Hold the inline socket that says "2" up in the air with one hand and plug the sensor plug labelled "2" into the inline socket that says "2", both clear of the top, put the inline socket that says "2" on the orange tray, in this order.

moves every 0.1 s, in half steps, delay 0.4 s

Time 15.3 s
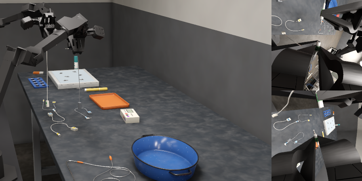C516 R432589721478565573479424561005 L415583714529562427520421441007

R484454493 L502478502
R481452496509500496500 L505476503495498497500
R477448496509500494500 L511476502
R473444497511502492500 L515478501493496497500
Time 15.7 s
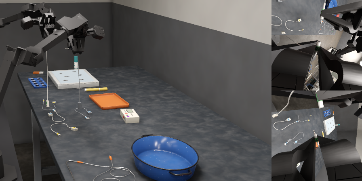C516 R432589721478565573479424561005 L415583714529562427520421441007

R471444496 L516482501494496499500
R473444495 L515482501
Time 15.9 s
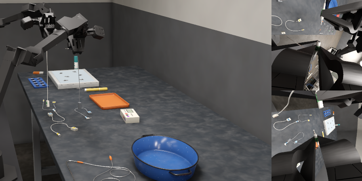C516 R432589721478565573479424561005 L415583714529562427520422441007

R474448493509500494500 L513478502
R478452492 L509476502
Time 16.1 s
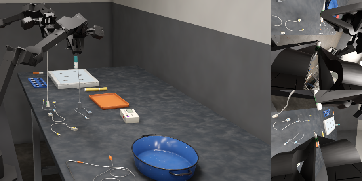C516 R431588722479565573478424561005 L416583714529562427520421442007

hold
R482456491 L505474503
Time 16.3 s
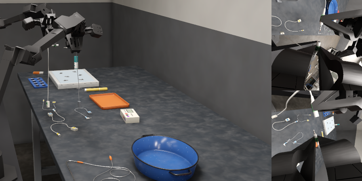C516 R430587722480565574478424561005 L417584714529562427522421442007

L503474504
R486458491
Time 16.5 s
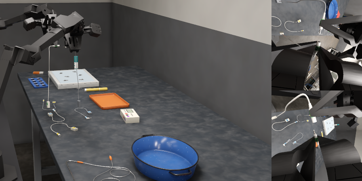C516 R429586722481565574477424561005 L418584714529562427522421442007

hold
hold
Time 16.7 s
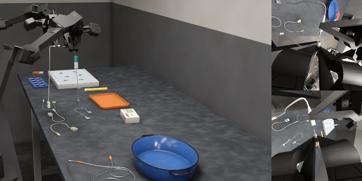C516 R429586722481565574477424561005 L418584714529562427522421442007

hold
hold
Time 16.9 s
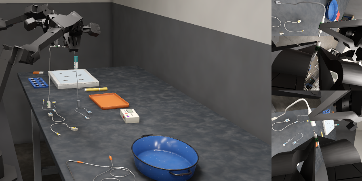C516 R428586722481565574477424561005 L418584714529562427522421442007

hold
hold
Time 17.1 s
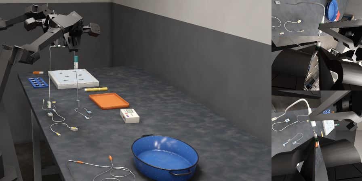C516 R428587722481565574477424561005 L418584714529562427522421442007

hold
hold
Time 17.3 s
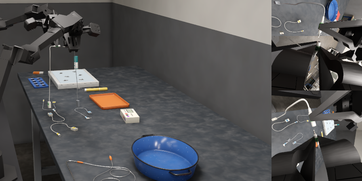C516 R428587722481565574477424561005 L418584714529562427522421442007

hold
hold
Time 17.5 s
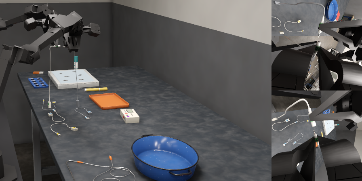C516 R428587722481565574477424561005 L418584714529562427522421442007

hold
hold
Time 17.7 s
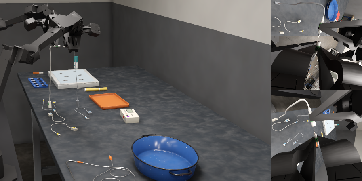C516 R428587722481565574477424561005 L418584714529562427522421442007

R486454491
R484452489
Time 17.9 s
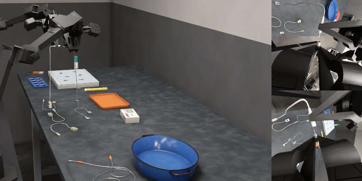C516 R428587722481565574477424561005 L418584714529562427522421442007

hold
R481450487
R482452489
R482452489
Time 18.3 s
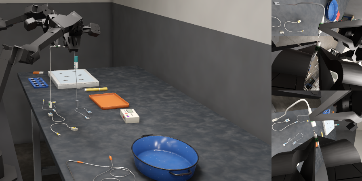C516 R428587722481565574477424561005 L418584714529562427522421442007

hold
hold
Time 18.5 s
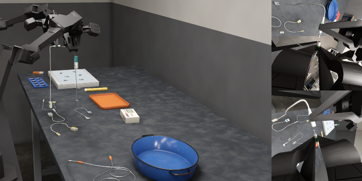C516 R428586722481565574477424561005 L418584714529562427522421442007

hold
hold
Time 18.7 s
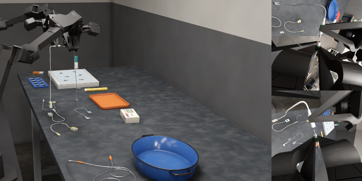C516 R428586722481565574477424561005 L418584714529562427522421442007

hold
hold
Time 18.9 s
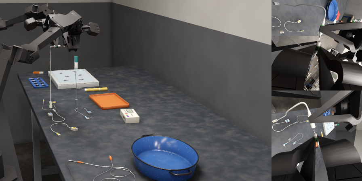C516 R428586722481565574477424561005 L418584714529562427522421442007

hold
R484452489
R482452489
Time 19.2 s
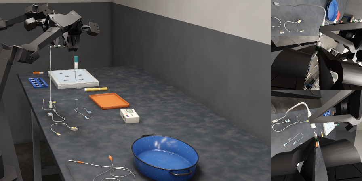C516 R428586722481565574477424561005 L418584714529562427522421442007

R479452488
hold
R480456490
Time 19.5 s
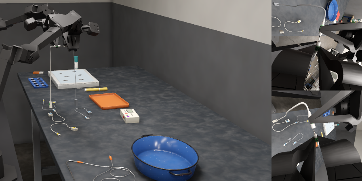C516 R428586722481565574477424561005 L418584714529562427522421442007

hold
hold
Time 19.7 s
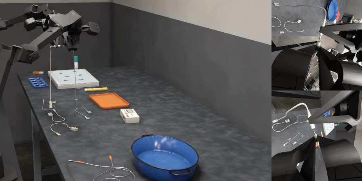C516 R427585722481565574477424561005 L418584714529562427522421442007

hold
hold
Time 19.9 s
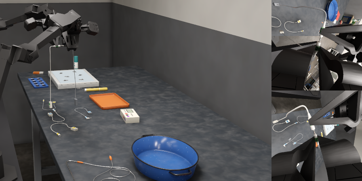C516 R427585722481565574477424561005 L418584714529562427522421442007

hold
hold
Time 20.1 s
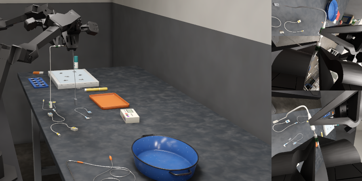C516 R427585722481565574477424561005 L418584714529562427522421442007

hold
hold
R478456492 L503474507
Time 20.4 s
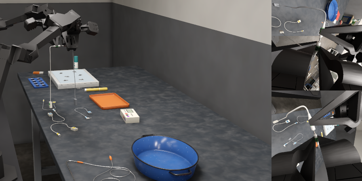C516 R427585722481565574477424561005 L418584714529562427522421442007

R472456493510496498500 L509474513495496495500
R460456494510494498500 L514476520497494494500
R448456496510492500500 L522476530497490494500
R435456498508488500500 L532478541499488494500
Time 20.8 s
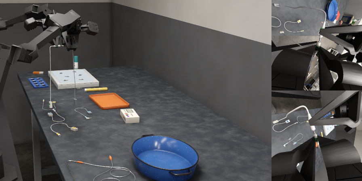C516 R427585722481565574477424561005 L418584714529562427522421442007

R420454499508484500500 L541478551498484492500
R407454502508482500500 L549478562500482492500
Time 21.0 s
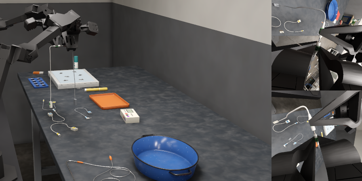C516 R426585722481565574477424561005 L418584714529562427522421442007

R394452502508480500500 L557478572500480490500
R383450504509476502500 L565480583500478490500
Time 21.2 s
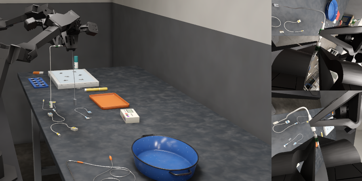C516 R426585721481564574478424561005 L418584714529562427522421442007

R371450505509474502500 L573480592502476489500
R361450507509472502500 L579480601502474487500
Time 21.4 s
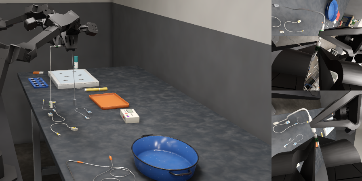C516 R426585721481564574478424561005 L418584714529562427522421442007

R351448509509470502500 L584480606502472487500
R349448509 L586480608
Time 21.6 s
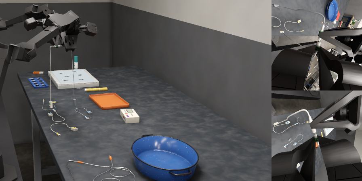C516 R426585721481564574478423561005 L418584714529562427523421442007

hold
hold
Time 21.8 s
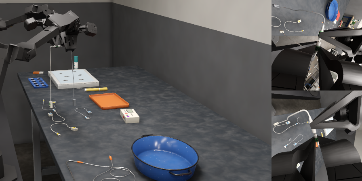C516 R425586721481564574479423561005 L418584714529562427523422442007

L582478606
hold
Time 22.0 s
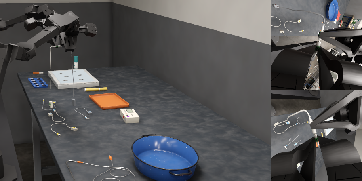C516 R425586721481564574479423561005 L418584714529562427523422442007

hold
hold
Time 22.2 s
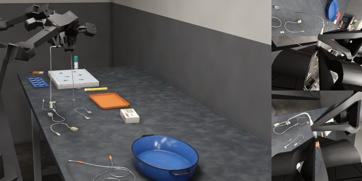C516 R425586721481564574479423561005 L419585714529562427523422442007

R381448505508474500500 L565478583500478490500
R409448501508480498500 L546476560498484490500
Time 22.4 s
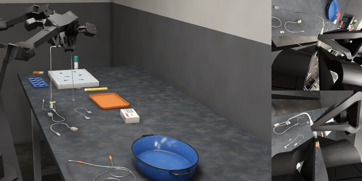C516 R425586721481564574479423561005 L419585714529562427523422442007

R438450496507486497500 L526476538497490493500
R468452492509494494500 L505474515497496493500
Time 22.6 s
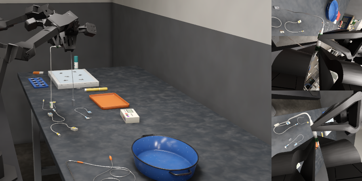C516 R425586721481564574479423561005 L419585714529562427523422442007

R493452487509500494500 L487472496495500495500
R513452485511504492500 L472468483495506497500
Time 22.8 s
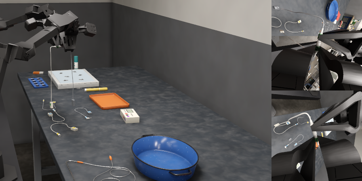C516 R425586721481564574479424561005 L419585714529562427523422442007

R517450484 L468468480
R515450485 L468468482
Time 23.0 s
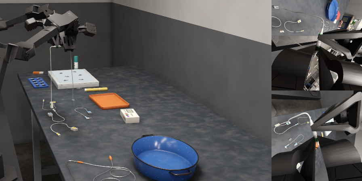C516 R425586720481565574478424561005 L419585714529562427523421443007

R502450487511502496500 L480468494495504495500
R486448492511498496500 L491470506497500494500
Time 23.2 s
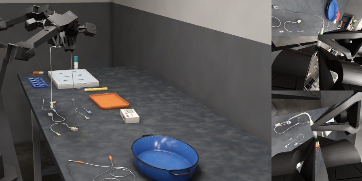C516 R425586720482565574478424561005 L419585714529562427523421443007

R482448493 L494470509
hold
